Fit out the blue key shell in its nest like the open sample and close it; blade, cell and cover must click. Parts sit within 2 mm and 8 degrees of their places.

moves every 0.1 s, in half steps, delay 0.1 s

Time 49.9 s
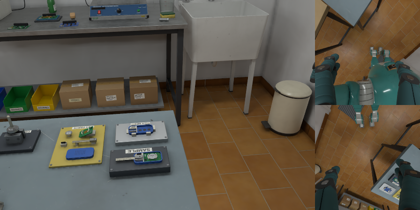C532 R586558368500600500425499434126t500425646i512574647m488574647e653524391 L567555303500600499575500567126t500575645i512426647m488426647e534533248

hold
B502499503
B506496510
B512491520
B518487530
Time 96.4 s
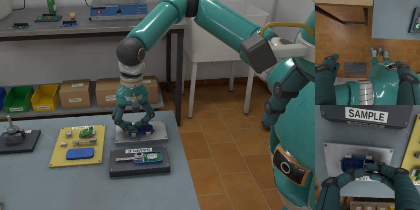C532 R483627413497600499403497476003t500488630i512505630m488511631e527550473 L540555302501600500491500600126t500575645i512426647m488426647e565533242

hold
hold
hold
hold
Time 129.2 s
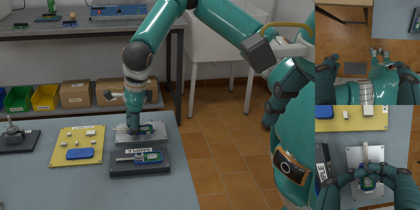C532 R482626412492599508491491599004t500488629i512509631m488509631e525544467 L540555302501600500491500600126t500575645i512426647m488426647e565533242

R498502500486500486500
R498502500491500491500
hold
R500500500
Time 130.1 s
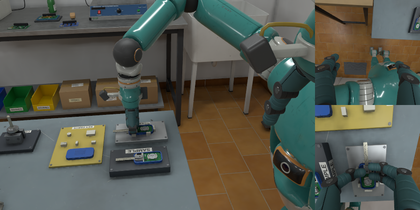C532 R482626412500600500491500600004t500488630i512509631m488509631e526546469 L540555302501600500491500600126t500575645i512426647m488426647e565533242

Rt500497500i500503500m500503500
Rt500495500i500505500m500505500
Rt500497500
hold
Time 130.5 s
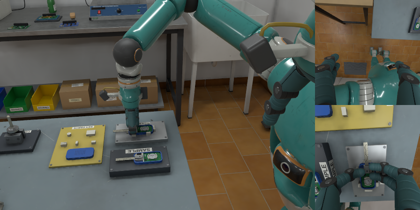C532 R482626412500600500491500600011t500485630i512512631m488512631e526546469 L540555302501600500491500600126t500575645i512426647m488426647e565533242

hold
R500498500t500501500
R500496500
R498494502502500500500m500500499
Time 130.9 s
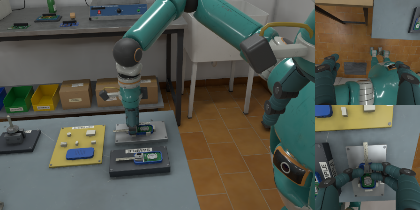C532 R482626412500600500491500600013t500484630i512514631m488514631e526546469 L540555302501600500491500600126t500575645i512426647m488426647e565533242

R497494506506500501500
R499496510510498501500
R498500514514498500500
R498502514516500500500
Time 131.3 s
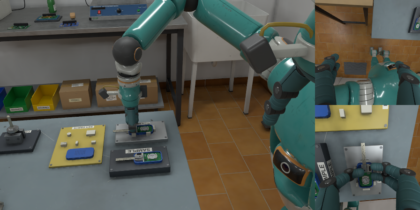C532 R482625414499600507490493599012t500485630i512514631m488514630e525544467 L540555302501600500491500600126t500575645i512426647m488426647e565533242

R499502510514500502500
R499502506508500501500
R499506504
R500510502
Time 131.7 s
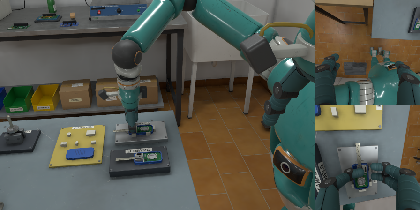C532 R481626416499599514490486599012t500485629i512514631m488514630e524544465 L540555302501600500491500600126t500575645i512426647m488426647e565533242

R500514500
R502516500t500499501
R502514502
Rt500497503
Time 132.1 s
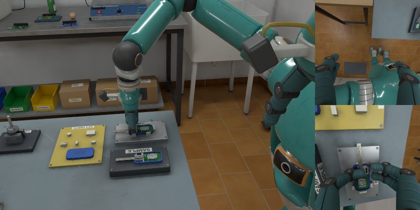C532 R482627415498599513490487599010t500487627i512514631m488514630e524544465 L540555302501600500491500600126t500575645i512426647m488426647e565533242

R499510504t500496504
R499504504t500495504
R501496504t500495505
R499490504t500495505
R500490500
